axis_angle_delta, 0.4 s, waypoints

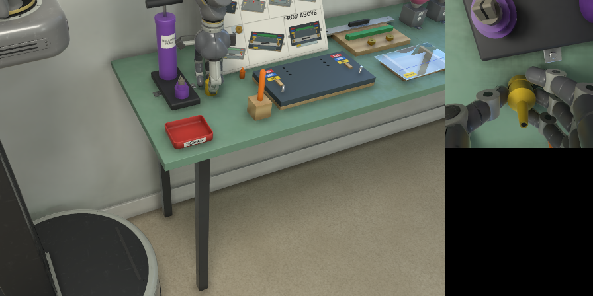R 551 44 39, 0 0 -100, 29 96 0, 28, tips 0 -24 176, 30 17 176, 0 27 179, -30 17 176. Base. Camera 27 -953 792, 37 65 -67, 88 -47 3

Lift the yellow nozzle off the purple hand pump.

position: 0.0 0.1 0.0; rotation: 0.26 -0.95 0.20 0.3; gripper: 3.4; thumb: 0.0 -0.4 0.0; index: 0.0 0.4 0.0; middle: 0.0 0.4 0.0; ring: 0.0 0.4 0.0
